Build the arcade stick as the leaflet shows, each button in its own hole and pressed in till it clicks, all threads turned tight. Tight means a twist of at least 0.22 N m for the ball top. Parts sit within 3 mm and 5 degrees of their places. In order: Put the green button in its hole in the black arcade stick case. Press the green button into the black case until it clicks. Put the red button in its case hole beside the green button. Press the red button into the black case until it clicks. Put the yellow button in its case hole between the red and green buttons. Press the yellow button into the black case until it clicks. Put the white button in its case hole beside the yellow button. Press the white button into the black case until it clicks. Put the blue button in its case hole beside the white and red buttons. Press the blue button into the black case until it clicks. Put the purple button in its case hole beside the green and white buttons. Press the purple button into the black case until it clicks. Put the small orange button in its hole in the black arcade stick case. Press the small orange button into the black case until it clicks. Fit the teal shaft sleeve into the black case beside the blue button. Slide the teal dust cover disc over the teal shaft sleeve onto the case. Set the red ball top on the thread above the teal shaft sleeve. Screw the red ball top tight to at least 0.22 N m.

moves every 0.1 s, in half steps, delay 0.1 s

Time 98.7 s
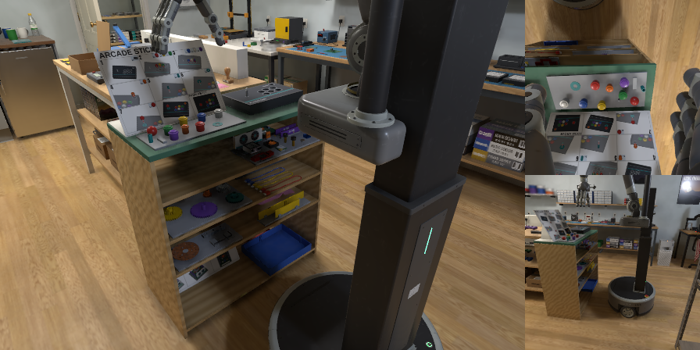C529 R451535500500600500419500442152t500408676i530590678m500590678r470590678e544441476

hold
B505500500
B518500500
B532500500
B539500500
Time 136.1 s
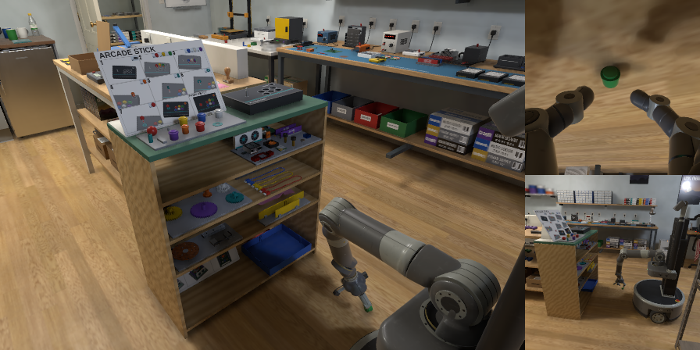C529 R609813520541591511472501596043t500466676i530625657m500532678r470625657e559663471

R500500500
R502504500
R512526499500494500500
R522548497500488500500
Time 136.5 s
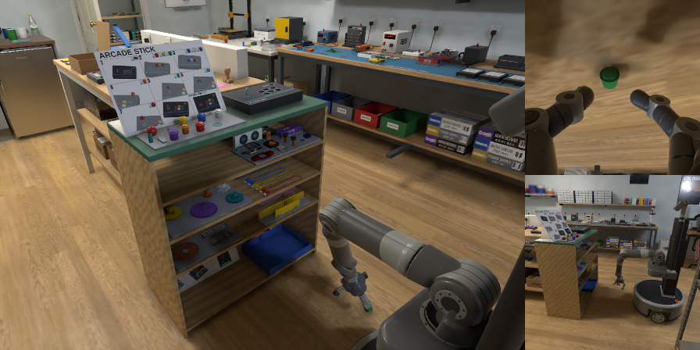C529 R609814520541591512472500596043t500466676i530625657m500532678r470625657e559663472

R526558500
R524554506
R520544505
R516532505
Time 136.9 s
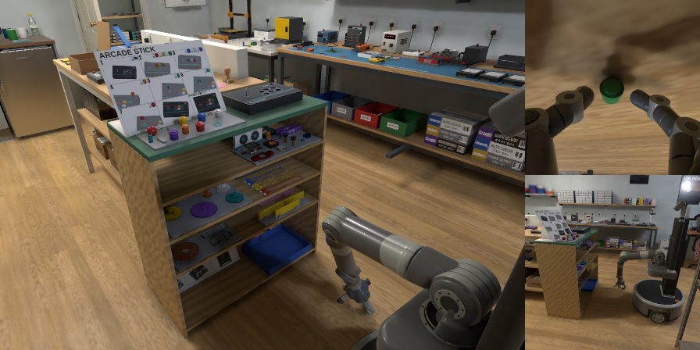C529 R614825521540591513467501594043t500466676i530625657m500532678r470625657e563674473

R508516503
hold
hold
R500500500500498500500t500504500m500496500
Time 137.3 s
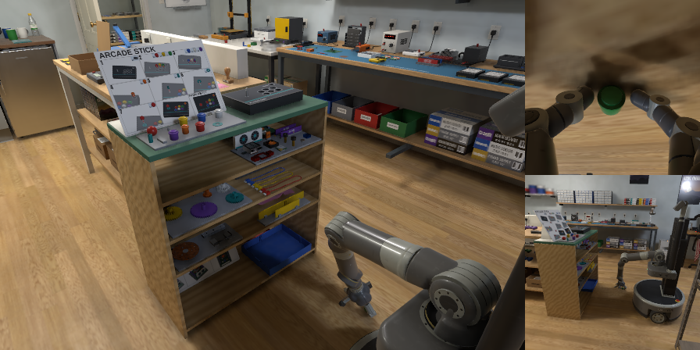C529 R616829521540591514467500594043t500466676i530625657m500532678r470625657e565678473

Rm500495500
Rt500504500
Rt500504500m500495500
Rt500504500
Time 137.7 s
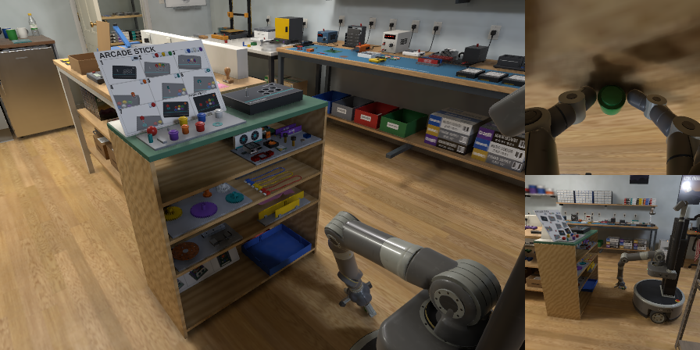C529 R616829521540591514466500594035t500469676i530625657m500528678r470625657e565678473

Rt500500501m500499500
Rt500511497i500498502m500484495r500498502
Rt500512497i500492507m500482494r500492507
R500500500i500491508r500491508
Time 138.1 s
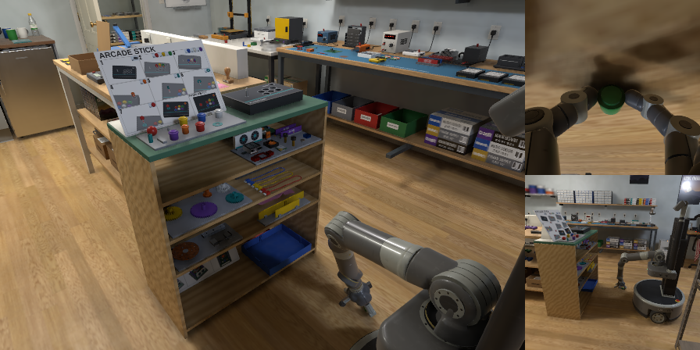C529 R616829521540591514466500594028t500472676i530624658m500523677r470624658e565678473

R500490500t500506498i500490508m500492498r500490508
R500476500t500505499i500490507m500494499r500490507
R500462500t500504499i500494505m500495499r500494505
R500452500i500495503r500495503
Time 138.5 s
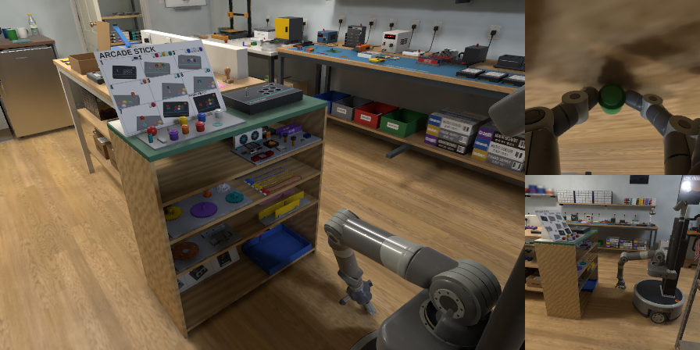C529 R616826521540591514466500594028t500472676i530612667m500523678r470612667e565676474

R500446500t500503499i500496502m500495498r500496502
R500448500i500499501r500499501
R500468500i500499500m500496498r500499500
Rm500495498
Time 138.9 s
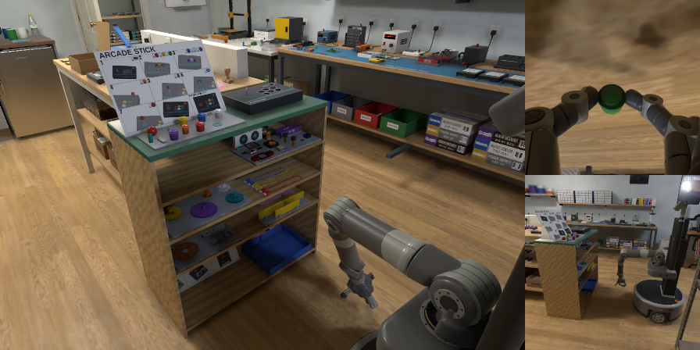C529 R616815521540591514466500594029t500472676i530609669m500524678r470609669e564665474

Ri500501499m500495499r500501499
Rt500504499i500498501m500494499r500498501
R500496500i500496502m500493499r500496502
R496478502500500502500m500493498
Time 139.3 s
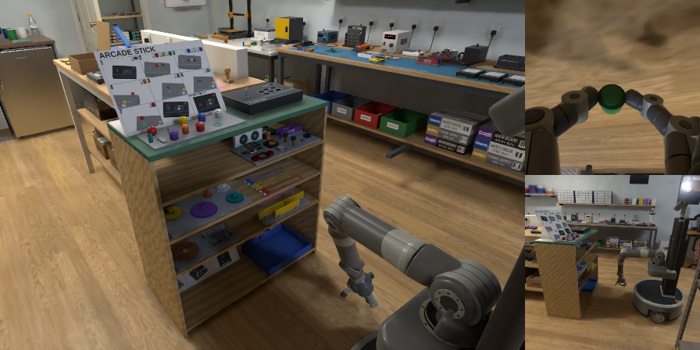C529 R616814521540591514466500594029t500472676i530607670m500524678r470607670e563664474

R488454503500500504500i500496502m500494498r500496502
R482426505498498506500
R478406507496498508500i500501500m500495498r500501500
R477396509495498510500i500501500m500494498r500501500
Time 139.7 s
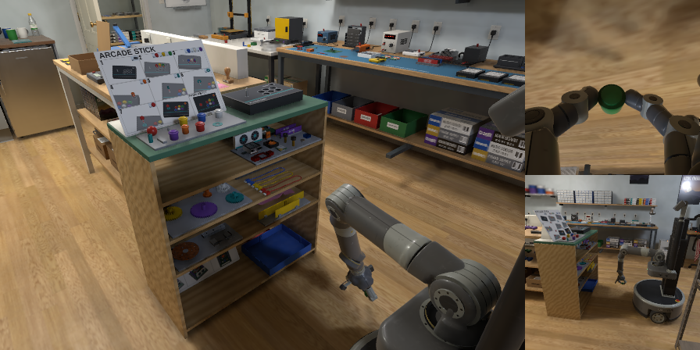C529 R613802522536592514465500594028t500472676i530603672m500523678r470603672e564653475

R478396507495498510500t500505499i500499501m500493498r500499501
R476396506496498508500t500506498i500496502m500491497r500496502
R478396507494498508500t500507498i500495502m500489497r500495502
R478396507493498510500t500508498i500495502m500488497r500495502
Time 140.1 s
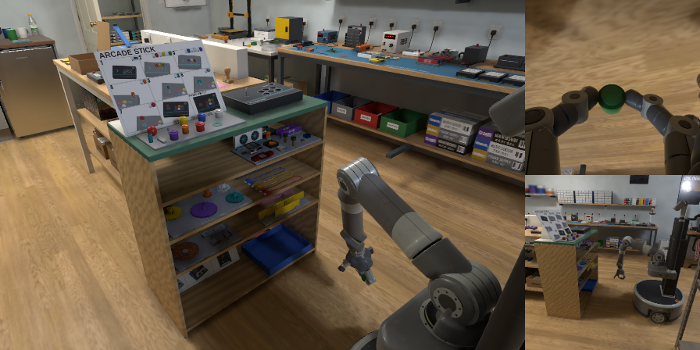C529 R607779523530595513463499593028t500472676i530602673m500523677r470602673e570628473

R476396506495498510500i500495502r500495502
R468400506493498514500i500496502m500489497r500496502
R456404505489498519500t500506498m500491497
R454406505487496523500t500505499m500493498e570430478
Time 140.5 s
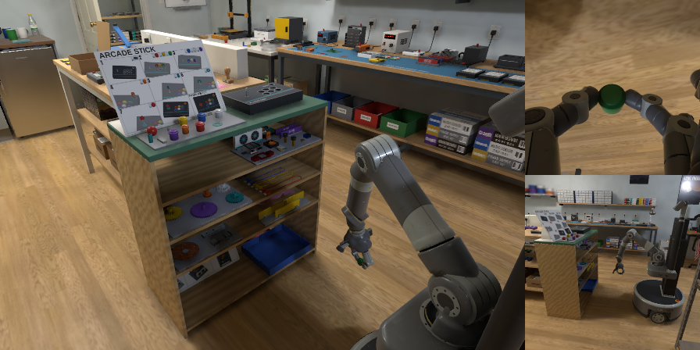C529 R600757525520598509461499592027t500472676i530596675m500523678r470596675e580608467

R450406503486496525500t500504499i500501500m500494498r500501500
R450408503486496527500i500503499m500495498r500503499
R450408505486496527500t500504499i500505497r500505497
R450408505486498525500t500503499i500506497r500506497
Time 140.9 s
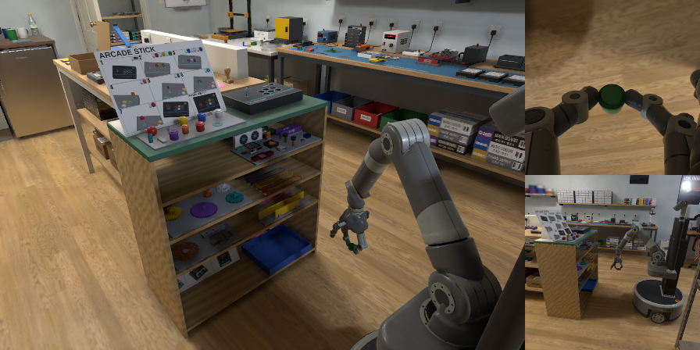C529 R589736525501600501458500591028t500472676i530597675m500523678r470597675e594593461

R448408503486498525500t500504499m500493498
R448408503486496527500t500506498i500501500m500491497r500501500
R448408505486496527500i500496502r500496502
R448408505484496525500i500495502m500491497r500495502
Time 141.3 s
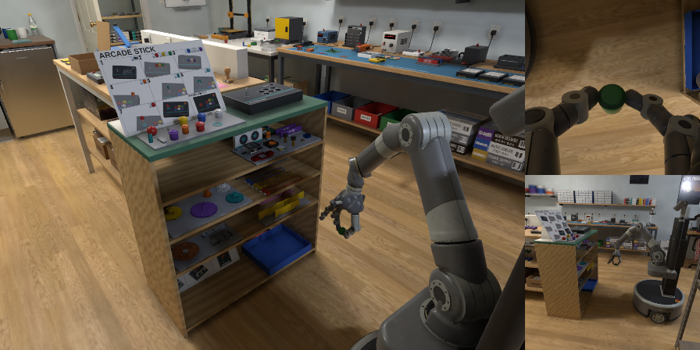C529 R577716525483598492455499589028t500472676i530602673m500523677r470602673e604586456

R448408503484496525500t500507498i500495502m500490497r500495502
R448410505484496527500i500496502r500496502
R448408505484496527500
R448410505484496525500
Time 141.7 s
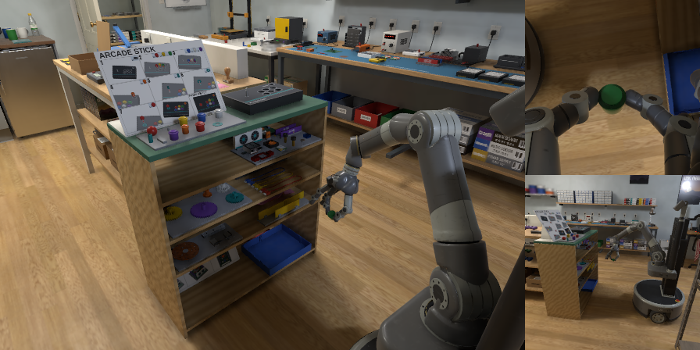C529 R565695526466592481452500588027t500472676i530596676m500523677r470596676e608584454

R448412503486496525500
R460430503487496521500
R470448502489498515500
R484474503
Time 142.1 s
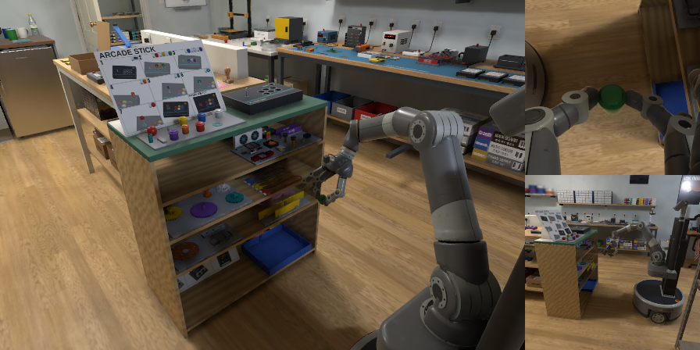C529 R555678526453584472450500586027t500472676i530595676m500523677r470595676e610585456

R494492502498500504500t500506499m500492498
Rt500505498m500493498
R500500500t500503499i500503498m500496499r500503498
Ri500508496m500496499r500508496
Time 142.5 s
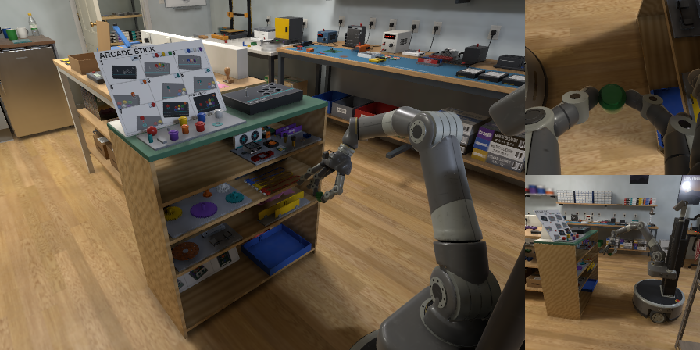C529 R554676526451582471449500586027t500472676i530595676m500523677r470595676e611586456

R500496500i500510495r500510495
R500490500i500509496m500495499r500509496e498492500
R500484500i500505497r500505497e498482500
R500478500e500476500
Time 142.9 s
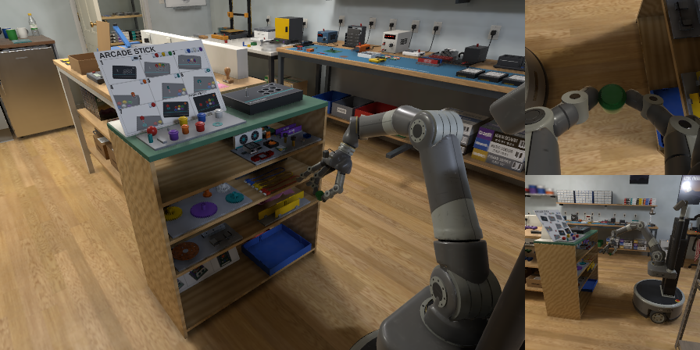C529 R554674526451582471450500586028t500472676i530606671m500524678r470606671e611585456

R500472500e500472500
R500466500e500466500
R500460500e500460500
R500454500e500458500
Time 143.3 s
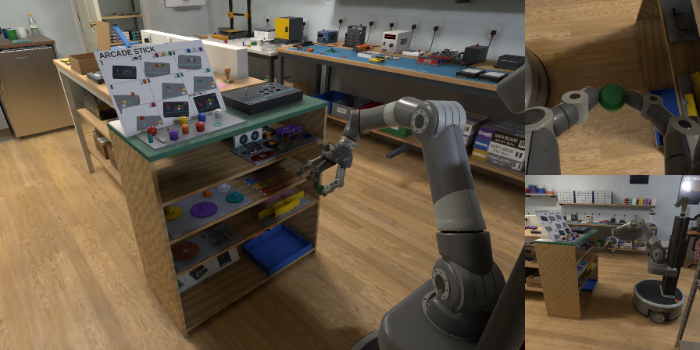C529 R554667526451582471450500586028t500472676i530606670m500524678r470606670e610579456

R500450500e500456498
R500450500i500502499r500502499e500456498
R500454500e500458498
R500458500e500460500
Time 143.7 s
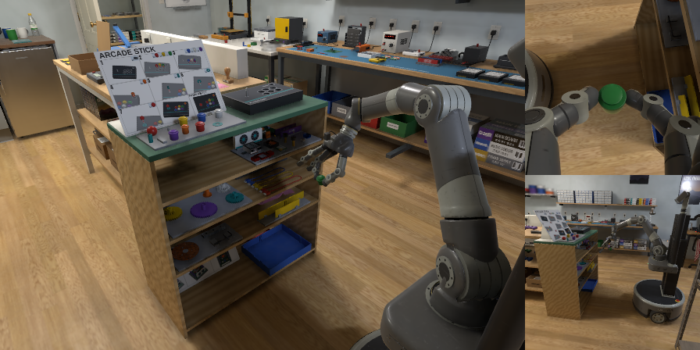C529 R554657526451582471450500586028t500472676i530607670m500524678r470607670e611569456

R500460500e500460500
R500460500e500460500
R500464500e500460500
R500462500e500460500
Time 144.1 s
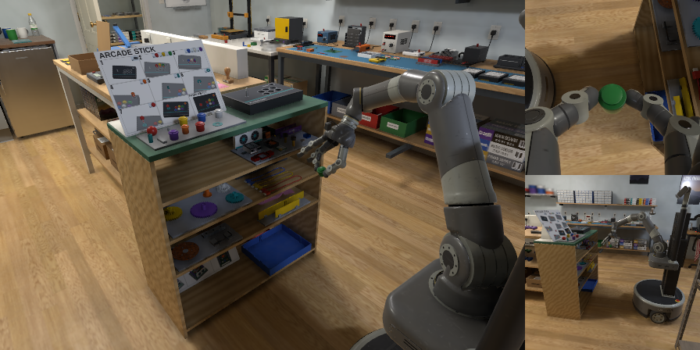C529 R554648526451582471450500586028t500472676i530608669m500524678r470608669e611560456

R500462500e500460500
R500458500e500460500
R500460500e500460500
R500458500e502460500
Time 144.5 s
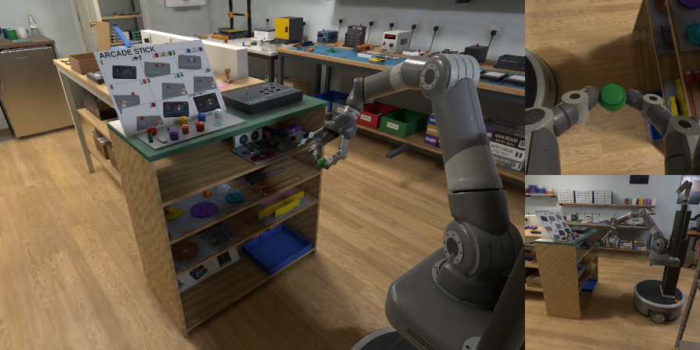C529 R554639526451582471450500586028t500472676i530608669m500524678r470608669e610551456

R500458500e502460500
R500460500e500460500
R500462500e500460500
R500462500e500460500
